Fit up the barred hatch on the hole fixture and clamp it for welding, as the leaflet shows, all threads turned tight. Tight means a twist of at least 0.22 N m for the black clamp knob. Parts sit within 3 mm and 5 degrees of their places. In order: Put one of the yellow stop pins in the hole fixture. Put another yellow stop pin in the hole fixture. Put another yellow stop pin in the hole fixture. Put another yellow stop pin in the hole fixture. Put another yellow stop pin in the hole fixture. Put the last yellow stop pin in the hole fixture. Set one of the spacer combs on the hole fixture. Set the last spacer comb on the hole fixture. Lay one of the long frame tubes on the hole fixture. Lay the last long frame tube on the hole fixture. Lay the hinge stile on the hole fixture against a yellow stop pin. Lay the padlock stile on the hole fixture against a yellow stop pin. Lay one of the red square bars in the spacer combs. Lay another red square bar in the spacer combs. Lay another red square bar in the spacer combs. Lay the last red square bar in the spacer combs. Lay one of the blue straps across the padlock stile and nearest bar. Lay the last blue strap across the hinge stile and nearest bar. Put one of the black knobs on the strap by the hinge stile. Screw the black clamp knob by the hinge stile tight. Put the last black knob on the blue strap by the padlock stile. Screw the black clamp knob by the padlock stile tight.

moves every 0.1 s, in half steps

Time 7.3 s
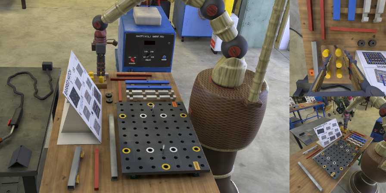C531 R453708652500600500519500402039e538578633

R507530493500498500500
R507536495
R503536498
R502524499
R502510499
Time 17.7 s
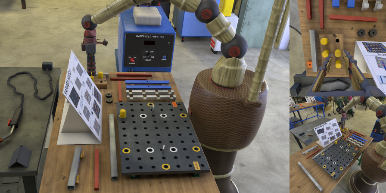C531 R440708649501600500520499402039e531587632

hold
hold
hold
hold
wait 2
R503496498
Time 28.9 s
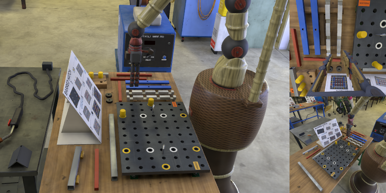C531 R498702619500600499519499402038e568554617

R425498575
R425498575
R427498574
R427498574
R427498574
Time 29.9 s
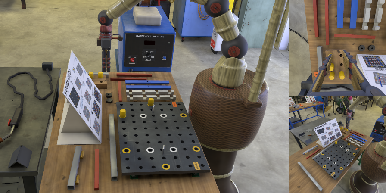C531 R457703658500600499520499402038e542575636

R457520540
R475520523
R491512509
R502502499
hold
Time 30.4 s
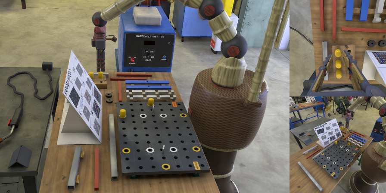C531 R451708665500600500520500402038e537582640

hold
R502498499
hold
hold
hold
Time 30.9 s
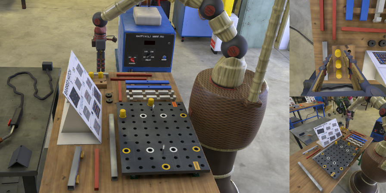C531 R451708665500600500520500402038e537582640

R504494495
hold
hold
hold
R503500498
R502506496
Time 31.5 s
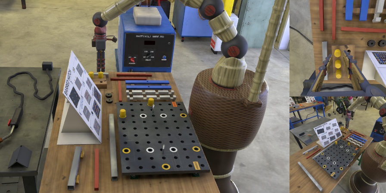C531 R451708664500600500520500402038e537582640

R502518496
R503528498
R503534498
R502532499
R503522498
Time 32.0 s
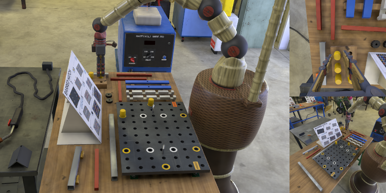C531 R451716664500600500520500402038e535586640

R503510498
hold
hold
R503496498500498500462
hold
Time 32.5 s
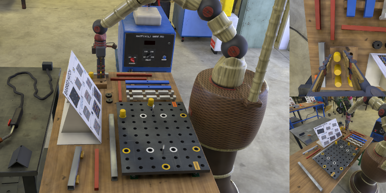C531 R451718664500600500520500402038e534587640

R502496499
hold
hold
hold
hold
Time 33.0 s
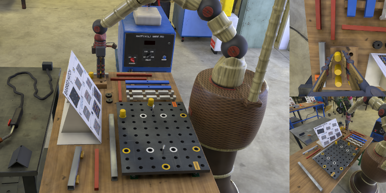C531 R451718664500600500520500402027e534587640

hold
hold
hold
R503492498
R503484498
R503462498
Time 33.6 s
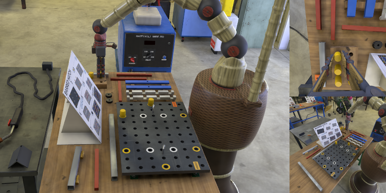C531 R451717664500600500520500402026e535587640

R508440494
R527430479
R550432460
R570448443
R580466433
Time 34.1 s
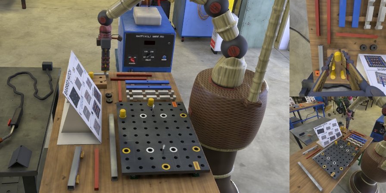C531 R460702656499600500520500402026e545572635

R585484430
R585490430
R588494430
R588494430
R590496429
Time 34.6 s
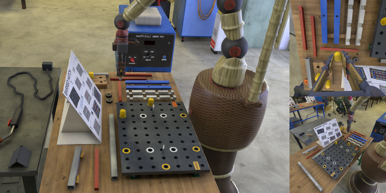C531 R483700638499600500520500402026e560559625

R590496429
R587496429500502497500
R586496432
R586496432499500498500
R588496430
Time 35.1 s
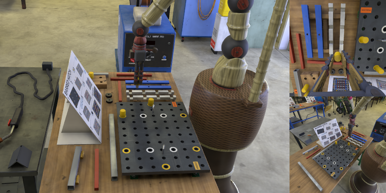C531 R507700618500600501520501402026e576551616

R588496430
R588496433
R588496433
R586496432
R586496432
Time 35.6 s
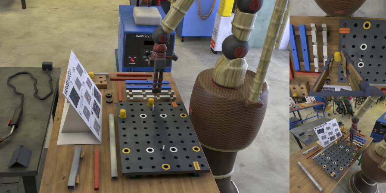C531 R531700599499600501520501402026e591545609

R585496433
R584498436
R581500438
R578502440
R573504444
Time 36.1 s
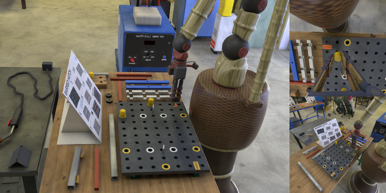C531 R554701581499600501520501402026e604543605

R561508452
R547512462
R527512479
R508508494
R500502500
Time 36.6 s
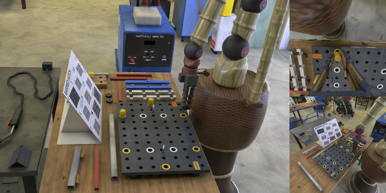C531 R564705573500600500520500402026e605544602

R501498502
hold
hold
hold
hold
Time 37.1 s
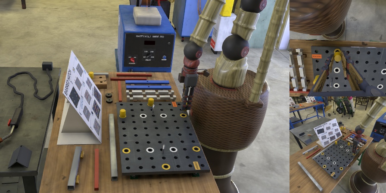C531 R564705573500600500520500402026e605544602

R501498504
R499498506
hold
hold
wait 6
R502498503
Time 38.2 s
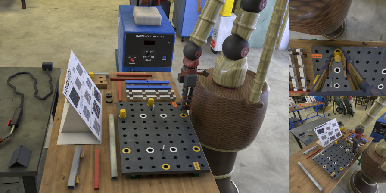C531 R564705573500600500520500402026e605544602

R502502503
R504510502500500503500
R503516500
R503520500498500501500
R501522502
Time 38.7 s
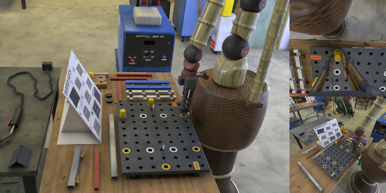C531 R564709573500600500520500402026e602546599

R500520503
R500518503
R501510502
R501504502
hold
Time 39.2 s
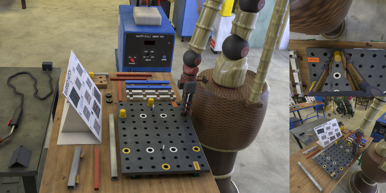C531 R564714573500600499520499402026e598548597

hold
R501500502500500500512
hold
hold
hold
hold
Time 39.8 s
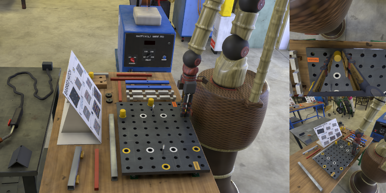C531 R564714573500600499520499402037e597548596

hold
R502496503
hold
R502494503
R501490502
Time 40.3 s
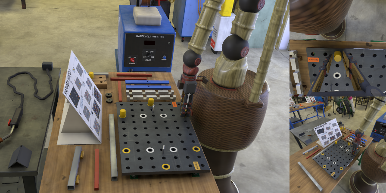C531 R564714573500600499520499402039e597548597

R501478502
R501462502
R489452513
R466454529
R442466543
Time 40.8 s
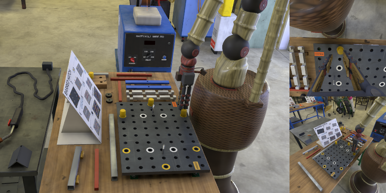C531 R559704577499600499520499402039e604544603

R423478554
R415488563
R411492565
R411496565
R414498566
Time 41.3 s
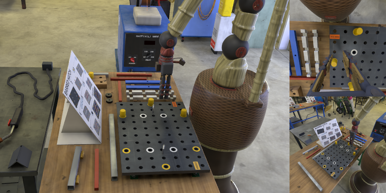C531 R535702593500600498520498402039e594545607

R412498567
R411498565
R411498565
R411498565
R410498566
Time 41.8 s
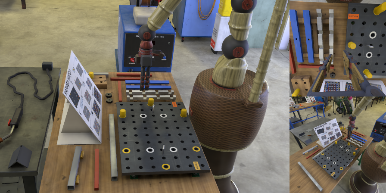C531 R510702610500600499520499402039e578550612

R410498566
R411500565
R411500565
R411498565
R413498564
